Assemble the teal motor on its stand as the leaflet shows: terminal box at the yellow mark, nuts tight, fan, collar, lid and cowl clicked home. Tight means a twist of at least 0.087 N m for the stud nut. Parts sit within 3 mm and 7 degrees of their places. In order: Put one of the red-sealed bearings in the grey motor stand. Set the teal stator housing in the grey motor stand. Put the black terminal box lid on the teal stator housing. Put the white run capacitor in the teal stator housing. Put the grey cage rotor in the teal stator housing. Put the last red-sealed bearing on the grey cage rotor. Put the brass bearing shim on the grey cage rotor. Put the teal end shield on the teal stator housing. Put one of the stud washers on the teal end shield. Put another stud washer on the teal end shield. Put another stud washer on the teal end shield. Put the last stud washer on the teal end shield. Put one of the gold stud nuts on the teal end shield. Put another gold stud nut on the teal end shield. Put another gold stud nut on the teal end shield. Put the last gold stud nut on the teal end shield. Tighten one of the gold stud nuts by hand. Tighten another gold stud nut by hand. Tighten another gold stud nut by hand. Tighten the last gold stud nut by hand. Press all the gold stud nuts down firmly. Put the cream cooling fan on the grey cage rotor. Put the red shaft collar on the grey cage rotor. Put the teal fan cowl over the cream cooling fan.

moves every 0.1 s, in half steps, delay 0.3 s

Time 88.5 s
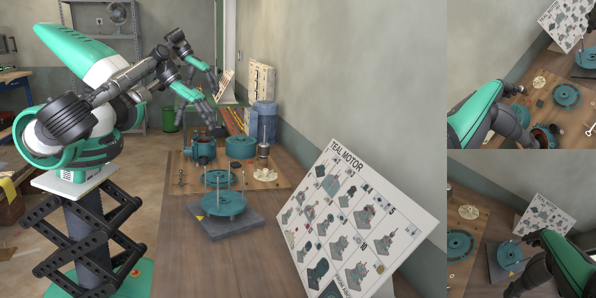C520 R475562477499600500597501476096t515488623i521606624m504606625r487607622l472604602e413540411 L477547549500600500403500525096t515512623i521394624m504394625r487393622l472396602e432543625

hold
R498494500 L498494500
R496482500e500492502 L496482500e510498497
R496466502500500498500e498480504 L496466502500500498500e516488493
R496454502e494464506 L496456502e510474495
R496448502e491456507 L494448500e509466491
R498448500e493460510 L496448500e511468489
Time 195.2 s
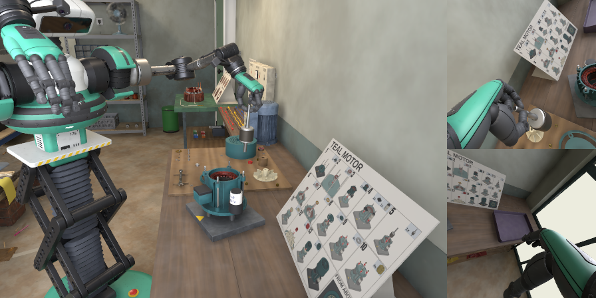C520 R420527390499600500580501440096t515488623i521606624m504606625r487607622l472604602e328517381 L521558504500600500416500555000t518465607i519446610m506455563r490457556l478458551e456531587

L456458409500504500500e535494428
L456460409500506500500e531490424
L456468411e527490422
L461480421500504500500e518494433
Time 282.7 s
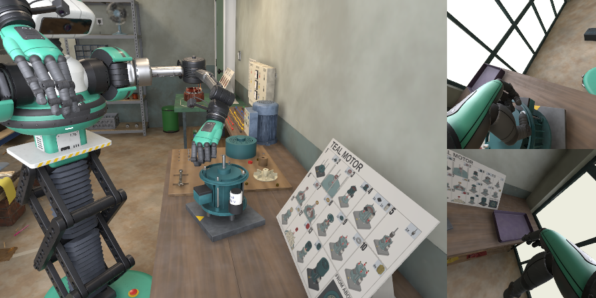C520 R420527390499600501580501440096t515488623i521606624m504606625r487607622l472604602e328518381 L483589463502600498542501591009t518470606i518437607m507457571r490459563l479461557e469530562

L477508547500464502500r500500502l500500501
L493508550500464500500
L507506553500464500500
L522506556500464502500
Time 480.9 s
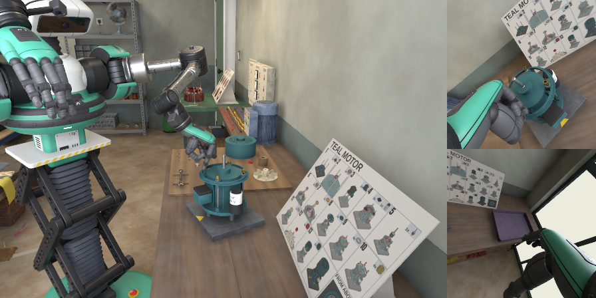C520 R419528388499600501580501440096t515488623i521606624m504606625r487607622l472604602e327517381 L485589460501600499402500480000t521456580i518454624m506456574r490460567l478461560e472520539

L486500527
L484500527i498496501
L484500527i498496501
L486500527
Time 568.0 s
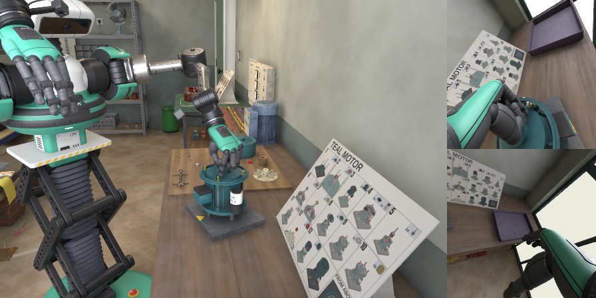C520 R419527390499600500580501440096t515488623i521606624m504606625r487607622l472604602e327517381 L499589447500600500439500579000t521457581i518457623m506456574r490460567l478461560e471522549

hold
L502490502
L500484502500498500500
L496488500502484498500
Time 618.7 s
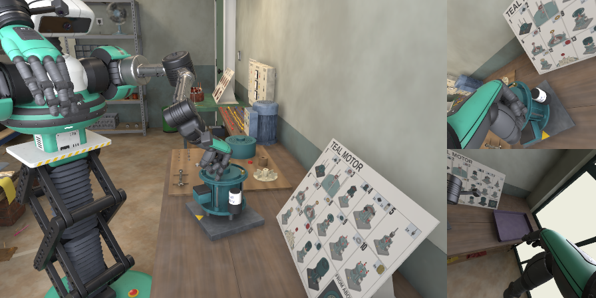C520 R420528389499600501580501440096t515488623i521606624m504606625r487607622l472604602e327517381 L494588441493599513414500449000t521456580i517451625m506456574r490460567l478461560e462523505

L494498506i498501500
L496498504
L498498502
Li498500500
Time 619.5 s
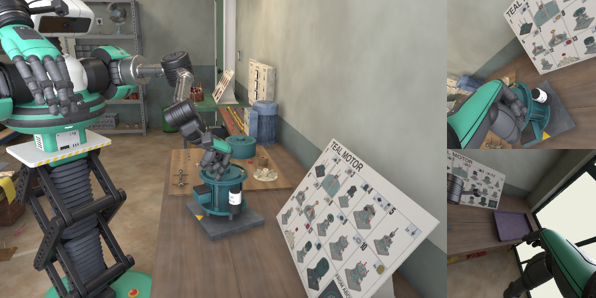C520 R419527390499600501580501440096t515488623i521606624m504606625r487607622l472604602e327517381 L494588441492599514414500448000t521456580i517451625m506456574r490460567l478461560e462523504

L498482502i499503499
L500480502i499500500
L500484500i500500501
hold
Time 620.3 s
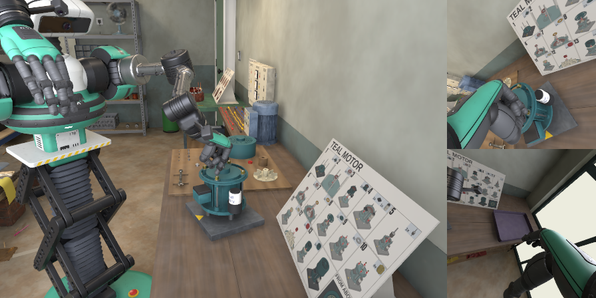C520 R419527390499600501580501440096t515488623i521606624m504606625r487607622l472604602e327517381 L494584441492599514414500448000t521456580i517453624m506456574r490460567l478461560e462521504

L469510508
L490516503
L500512500
L500504500
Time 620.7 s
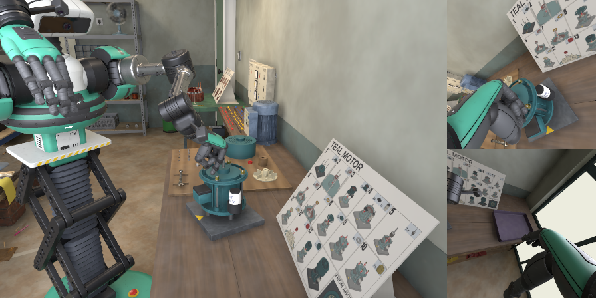C520 R419527390499600501580501440096t515488623i521606624m504606625r487607622l472604602e327517381 L489585442491598516415500448000t521456580i517452624m506456574r490460567l478461560e462521505

hold
hold
L513502485
L526506474
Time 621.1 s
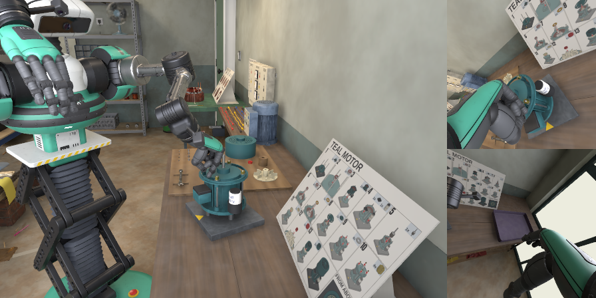C520 R419527389499600501580501440096t515488623i521606624m504606625r487607622l472604602e327517381 L488587442490598516415500448000t521456580i517452624m506456574r490460567l478461560e462523504

L533510488
L533508510e504498506
L512504531
L487498539
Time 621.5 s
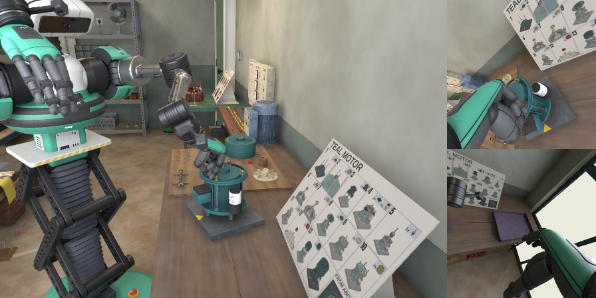C520 R419527390499600500580501440096t515488623i521606624m504606625r487607622l472604602e327517381 L491588440490598517415500447000t521456580i517452624m506456574r490460567l478461560e460524501

L482498531i499496502
Li499496502
Li499496502
Li499497501
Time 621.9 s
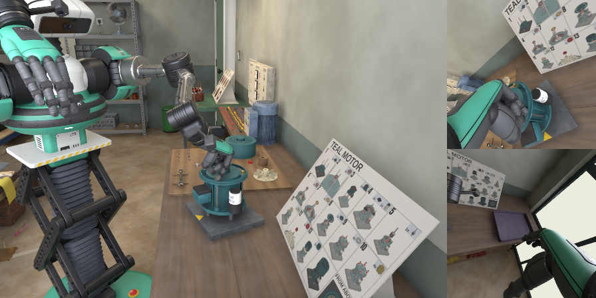C520 R420528389499600501580501440096t515488623i521606624m504606625r487607622l472604602e327517381 L495589442491599515415500448000t521456580i518454623m506456574r490460567l478461560e463523505

Li498497501
hold
hold
Li497496501
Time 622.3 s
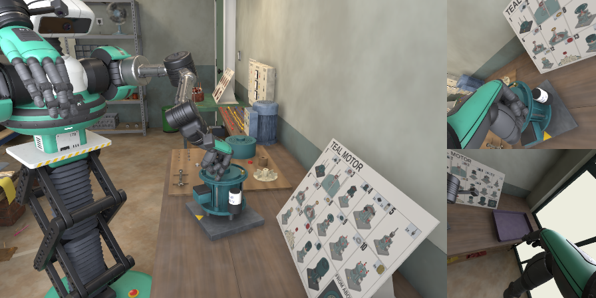C520 R420528388499600501580501440096t515488623i521606624m504606625r487607622l472604602e327517381 L494589442491599514415500448000t521456580i519454624m506456574r490460567l478461560e463523506

L476498522i497495501
L469498518i497494502
Li497495501
L474498522i496495501
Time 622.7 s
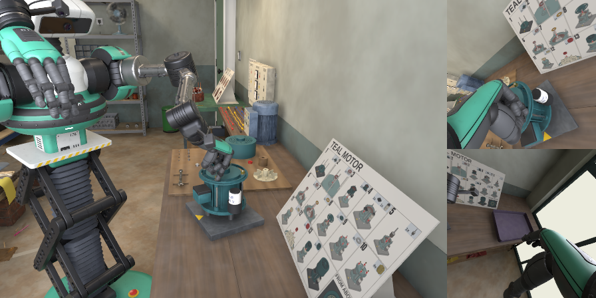C520 R420528388499600501580502440096t515488623i521606624m504606625r487607622l472604602e327517381 L495589442491599514415500448000t521456580i519455624m506456574r490460567l478461560e463523506

Li497497500
Li496496501
Li497495501
L497496510
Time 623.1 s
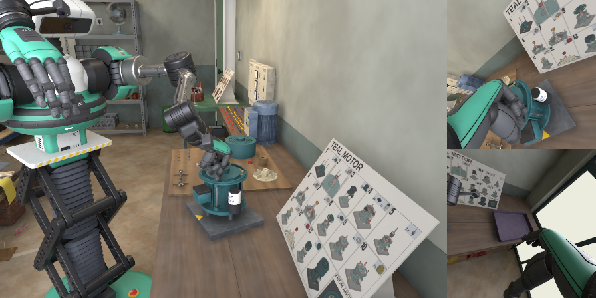C520 R420528388499600501580502440096t515488623i521606624m504606625r487607622l472604602e327517381 L494589441492599514415500448000t521456580i518452625m506456574r490460567l478461560e463523505

L498500496
L491502487i500502499
L483500485i500502500
L481496489i501504499
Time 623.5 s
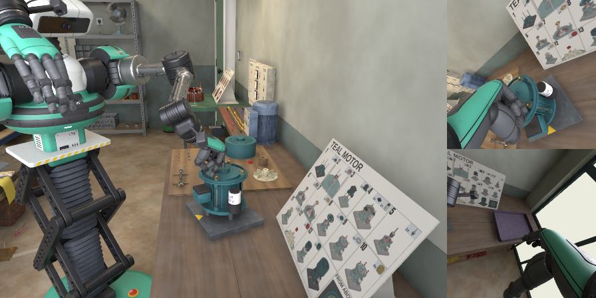C520 R418527391500600500580500440096t515488623i521606624m504606625r487607622l472604602e327517381 L490588445491598516415500448000t521456580i517450625m506456574r490460567l478461560e463523506

L487492489
L497492490i500501500
L504494500
L505496512
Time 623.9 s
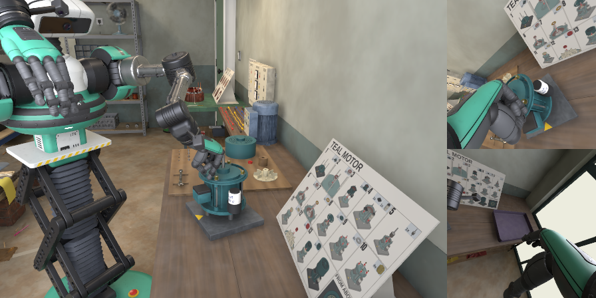C520 R419527389499600501580501440096t515488623i521606624m504606625r487607622l472604602e327517381 L488588442490598516415500448000t521456580i517451625m506456574r490460567l478461560e462523504

L503498512
hold
L498498502
hold
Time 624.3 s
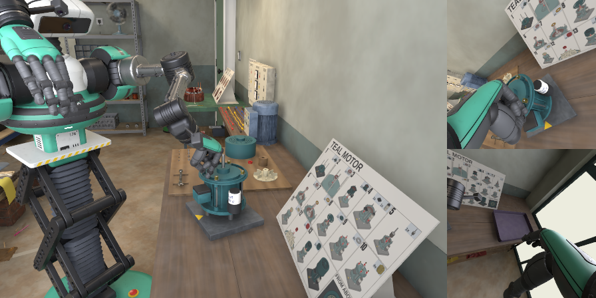C520 R419527389499600501580501440096t515488623i521606624m504606625r487607622l472604602e327517381 L488587442490598516415500448000t521456580i517452625m506456574r490460567l478461560e462523504

L502500498
L511504485500508500500
L522506475500516500500
L529508488500518500500
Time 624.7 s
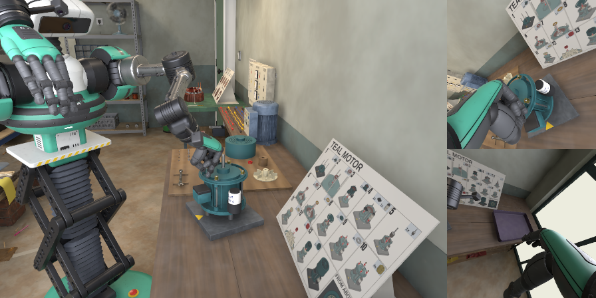C520 R419527390499600501580501440096t515488623i521606624m504606625r487607622l472604602e327517381 L487587443490598516415500448000t521456580i517452625m506456574r490460567l478461560e462523505

L531508510500516500500e509492519
L514504531498510500500
L493500542498504500500
L486500533
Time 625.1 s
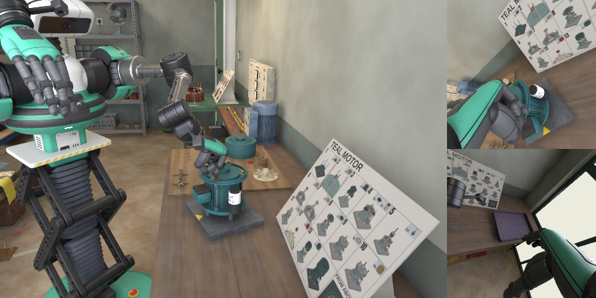C520 R419527389499600501580501440096t515488623i521606624m504606625r487607622l472604602e327517381 L492588439491598517410500455000t521456580i517452625m506456574r490460567l478461560e461524503

L484500529i499498501
hold
Li498497501
hold
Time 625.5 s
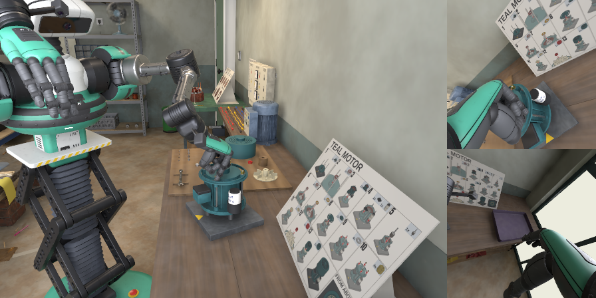C520 R420528388499600501580502440096t515488623i521606624m504606625r487607622l472604602e327517381 L494589442493599516408500461000t521456580i518454624m506456574r490460567l478461560e465521509

hold
Li497497501
hold
L478500527i497496501
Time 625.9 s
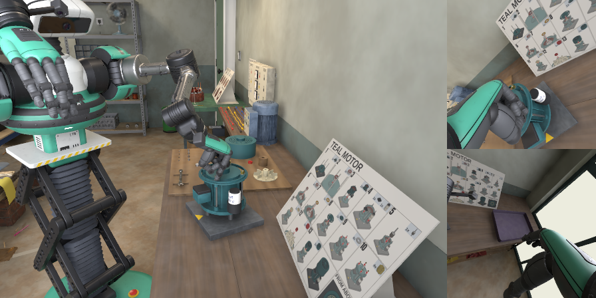C520 R420528388499600501580501440096t515488623i521606624m504606625r487607622l472604602e327517381 L494589442494599515408500461000t521456580i518453624m506456574r490460567l478461560e465521509

L472498524
L472498526
hold
hold
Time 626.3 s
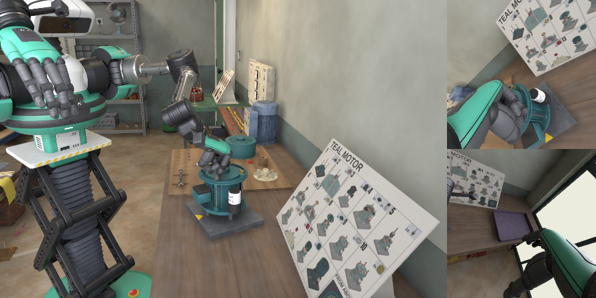C520 R420528388499600501580502440096t515488623i521606624m504606625r487607622l472604602e327517381 L494588441494599515408500461000t521456580i518451625m506456574r490460567l478461560e464521509

Li498502499
Li498503499
L480500531i498504499
L472500526
L464500524i498505498
L460500523i499508497
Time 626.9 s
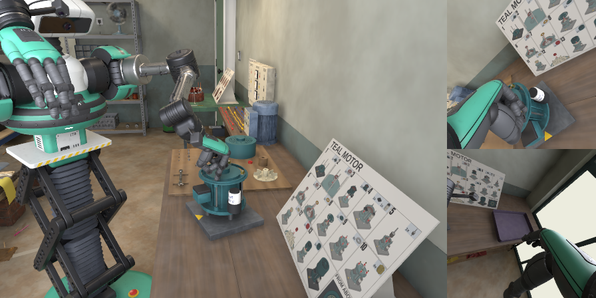C520 R420528388499600501580502440096t515488623i521606624m504606625r487607622l472604602e327517381 L493588441494599515408500461000t521456580i517449626m506456574r490460567l478461560e464521509

L460498521i499512496
L495492512498500500500i500516495
Li500521494
Li502518494
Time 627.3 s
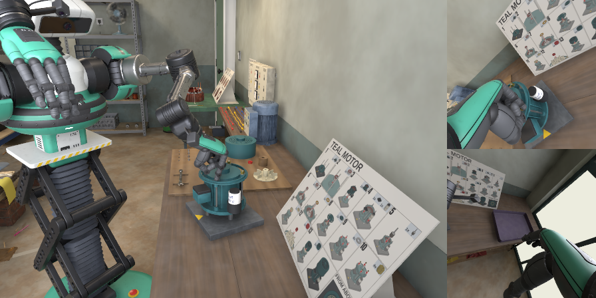C520 R420528388499600501580502440096t515488623i521606624m504606625r487607622l472604602e327517381 L491588440494599514408500462000t521456580i517440628m506456574r490460567l478461560e464521508

Li500502499
L502502494502498500500i499497501
Li499495502
L500494498i500498501
